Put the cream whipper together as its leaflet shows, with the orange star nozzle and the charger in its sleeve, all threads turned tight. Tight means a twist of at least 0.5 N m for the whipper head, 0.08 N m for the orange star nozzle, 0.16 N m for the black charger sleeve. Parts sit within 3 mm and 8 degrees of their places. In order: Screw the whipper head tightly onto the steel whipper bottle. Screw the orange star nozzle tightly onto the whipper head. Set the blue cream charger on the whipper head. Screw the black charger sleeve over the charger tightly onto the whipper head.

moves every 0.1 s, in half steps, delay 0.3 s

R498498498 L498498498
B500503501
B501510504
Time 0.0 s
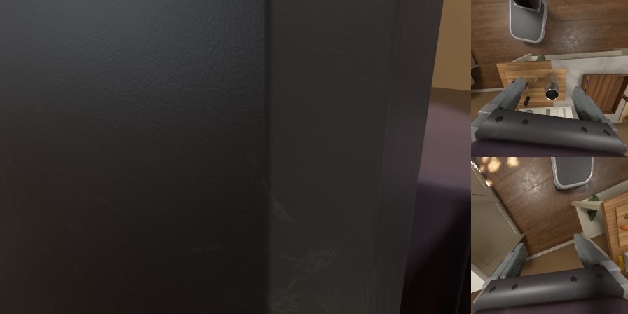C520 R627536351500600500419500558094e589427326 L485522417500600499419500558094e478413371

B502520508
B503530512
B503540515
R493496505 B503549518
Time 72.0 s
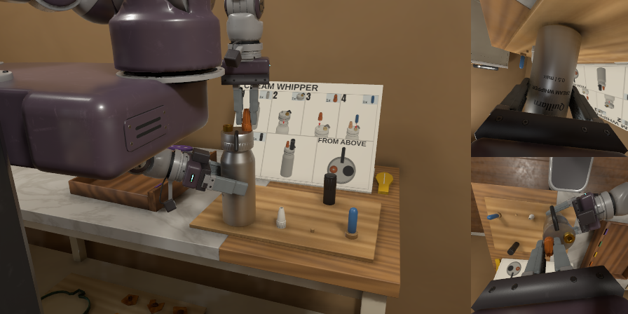C520 R501553447500600500402500520020e490435413 L498587447593534515484500599076e450499443

R496500499500610500500
R495500497500610500500
R495500497500608500500
R497500496500608502500
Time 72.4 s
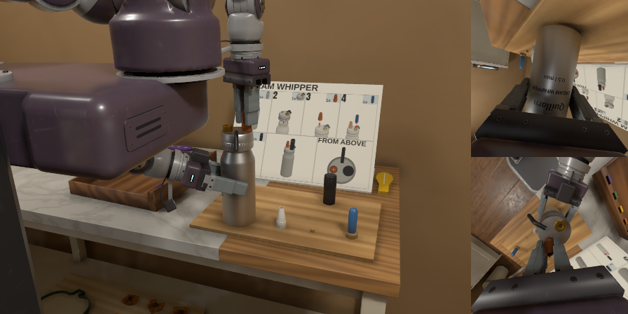C520 R501553447500600500447500585020e490435413 L498587447593534515484500599076e450499443

R498500498500608502500
R496500499500610500500
R496498499500608500500
R496498499500608500500
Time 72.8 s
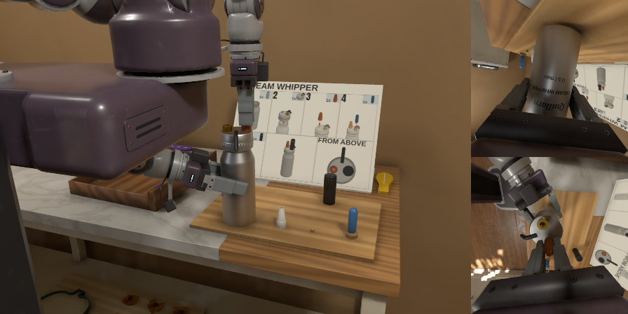C520 R501553446500600500524500597020e490435413 L498587447593534515484500599076e450500443

R498500498500596500500
R498500498500570500500
R497498496500542500500
R495498497500518500500
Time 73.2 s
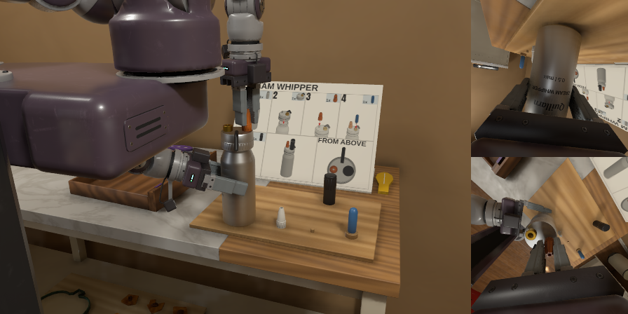C520 R501553447500600500587500550020e490435414 L498587447593534514485500599076e450499443

R496498499500506500500
hold
hold
R498500498500500500511
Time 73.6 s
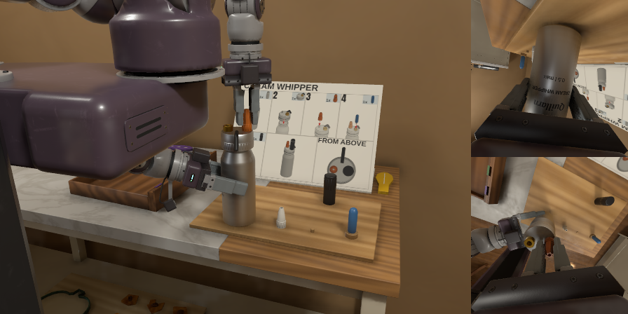C520 R501553446500600500598500517020e490435414 L498587447593534514485500599076e450499443

hold
R498498498
hold
R499496492500496500500
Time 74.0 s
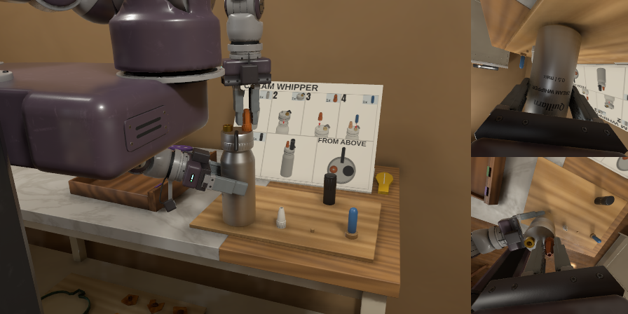C520 R501553446500600500598500517031e490435414 L498587447593534515484500599076e450499443

R503492481500488500500
R511494464500472500500
R524500444500452500500
R540510430500434500503
R554518426500420498500
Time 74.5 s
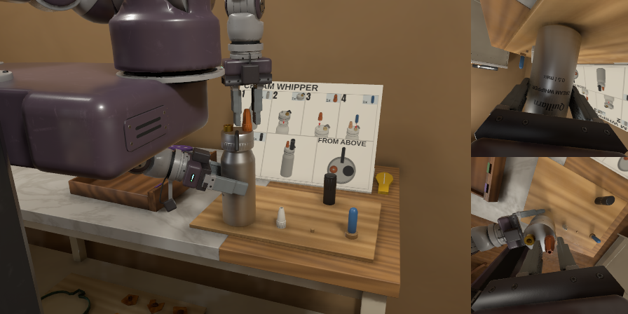C520 R501552445500600500598500521031e490434412 L498587447593534515484500599076e450499443

R567526434502412498503
R577534447500410498500
R583540462500412498503
R589546475499410496500
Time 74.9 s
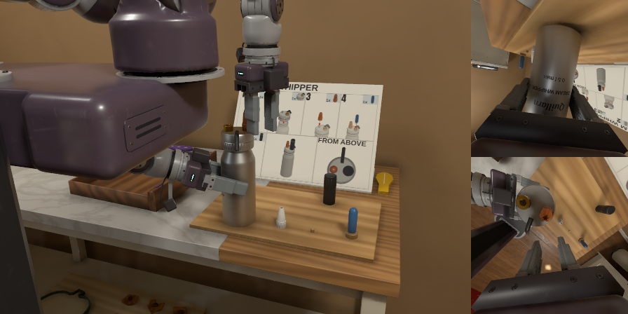C520 R512555430500600501573500568037e499434406 L498587447593534515484500599076e450499443

R591552487499410496503
R589556497497412496500
R583560504499412496500
R578564507499410496500
